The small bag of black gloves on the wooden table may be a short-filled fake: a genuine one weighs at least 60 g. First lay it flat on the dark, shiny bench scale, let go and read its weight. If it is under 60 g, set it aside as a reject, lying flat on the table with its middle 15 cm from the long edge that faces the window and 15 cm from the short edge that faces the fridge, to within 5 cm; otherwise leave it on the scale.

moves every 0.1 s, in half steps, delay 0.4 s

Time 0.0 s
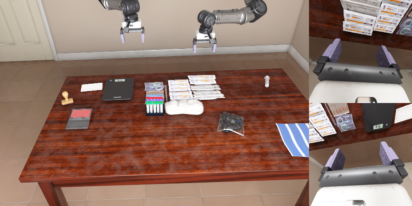C538 R468657579500600500400500500094e428618650 L564677584500600500400500500094e637636620

hold
B503500504
B509500513
B518500527
B528500541
B537499553
B544498563
B549495570
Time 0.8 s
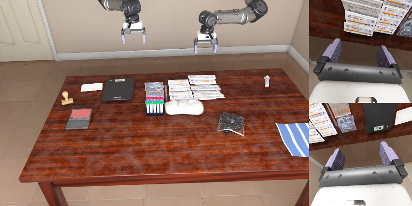C538 R469657577500600500400500499094e428618647 L565677583500600500400500499094e638636620

B553492575
B554489577
B553487577
B549484574
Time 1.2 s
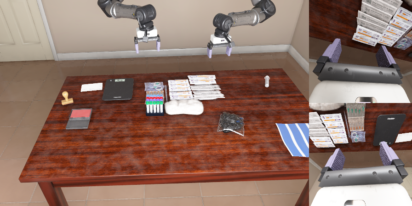C538 R487657551500600500401500484094e437618614 L582677570500600500401500484094e648636618

B544483569
B538483560
B531484550
B523487538
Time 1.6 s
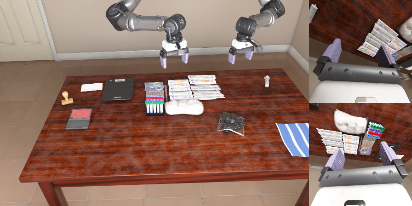C538 R522657511500600500408500460094e455618566 L609677553500600500408500460094e660636616

B514492525
B506496511
hold
hold
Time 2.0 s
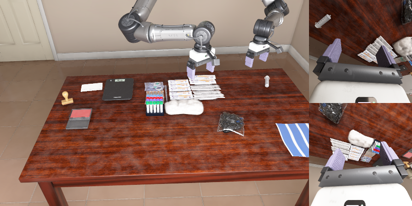C538 R547657490500600500416500446094e473618530 L625677546500600500416500446094e666636617

hold
hold
hold
hold
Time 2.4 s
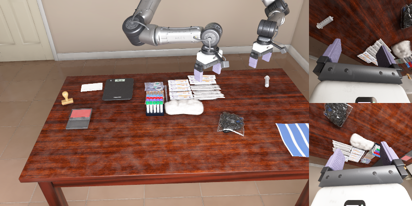C538 R551657487500600500418500443094e478618522 L628677546500600500418500443094e667636617

R518516501500510500500
R538534503500520500500
R551546504500528500500
R552546503500534500500
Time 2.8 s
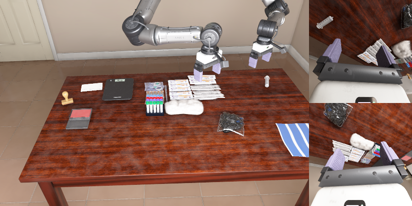C538 R551657487500600500418500443094e478618522 L628677546500600500418500443094e667636617

R550546503500536500500
R548544502500536500500
R544542503500536500500
R542540502499536499500
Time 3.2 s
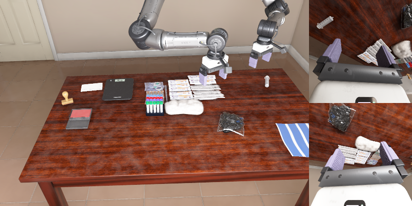C538 R559664487500600500410500456094e484623522 L628677546500600500418500443094e667636617

R540542502499536499500
R540544502500536500500
R541548503500536500500
R542550502500534500500
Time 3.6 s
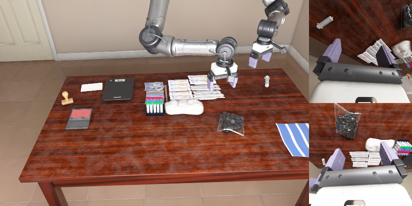C538 R569673488500600500402500482094e495631524 L628677545500600500418500443094e667636617

R544560503500534500500
R544570503500532500500
R538578503499520501500
R528578502
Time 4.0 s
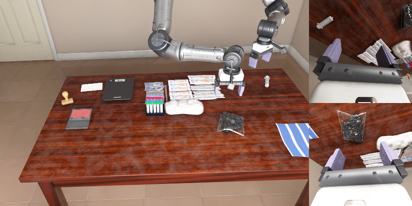C538 R577681488500600500400500505094e505637527 L628677545500600500418500443094e667636617

R514564500499500499500
R503548500
R500528500
R500512500
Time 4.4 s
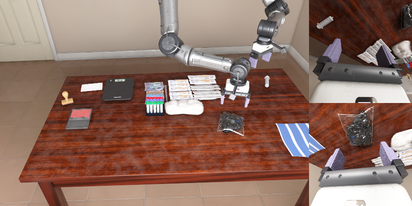C538 R586696489500600501403499526094e516642531 L628677546500600500418500443094e667636617

hold
hold
hold
hold
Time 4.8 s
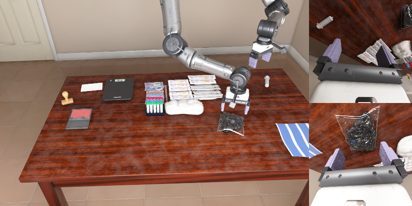C538 R588707489500600500403500526094e521644533 L628677546500600500418500443094e667636617

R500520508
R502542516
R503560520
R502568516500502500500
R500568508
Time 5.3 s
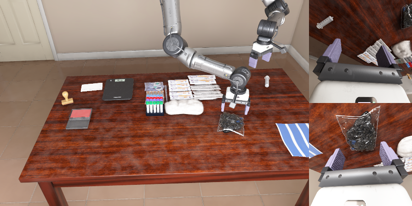C538 R588707489500600500403500526094e521644534 L628677545500600500418500443094e667636617

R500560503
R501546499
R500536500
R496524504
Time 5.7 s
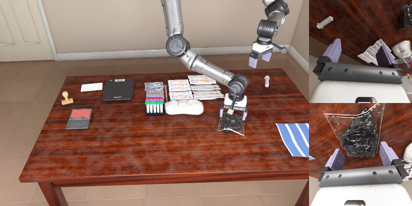C538 R588720492500600500404500527094e525646537 L628677546500600500418500443094e667636617

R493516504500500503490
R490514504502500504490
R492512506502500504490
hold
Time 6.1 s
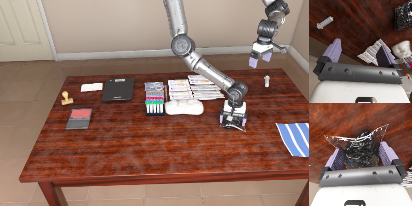C538 R589728492501600500404501527094e531647539 L628677545500600500418500443094e667636617

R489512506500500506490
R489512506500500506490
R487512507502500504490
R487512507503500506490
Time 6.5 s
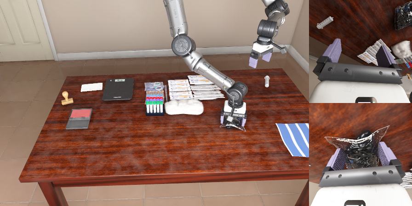C538 R589728492502600500404502526085e531647539 L628677545500600500418500443094e667636617

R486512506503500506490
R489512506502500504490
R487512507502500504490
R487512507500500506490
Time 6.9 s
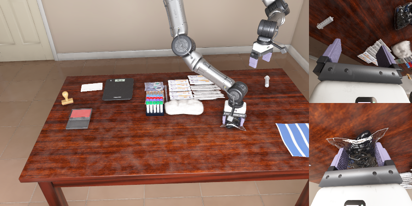C538 R589728492502600499404502526072e531647539 L628677545500600500418500443094e667636617

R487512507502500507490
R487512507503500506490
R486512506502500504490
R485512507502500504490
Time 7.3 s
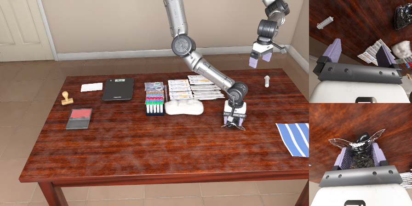C538 R589728491502600500404502526058e531647539 L628677545500600500418500443094e667636617

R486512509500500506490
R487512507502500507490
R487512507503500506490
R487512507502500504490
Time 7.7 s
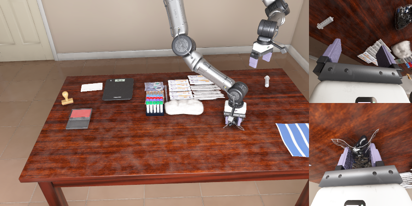C538 R589728491502600499404502526044e531647539 L628677545500600500418500443094e667636617

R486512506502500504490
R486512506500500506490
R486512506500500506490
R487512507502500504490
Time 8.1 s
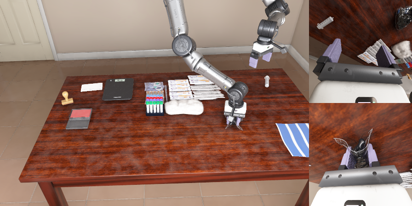C538 R590728492502600500404502526032e531647539 L628677545500600500418500443094e667636617

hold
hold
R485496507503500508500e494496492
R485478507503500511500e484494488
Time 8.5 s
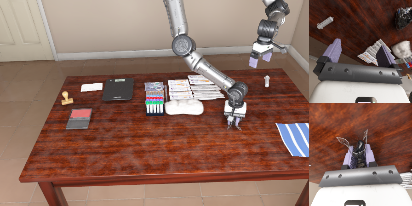C538 R590728492502600499404502526024e531647539 L628677545500600500418500443094e667636617

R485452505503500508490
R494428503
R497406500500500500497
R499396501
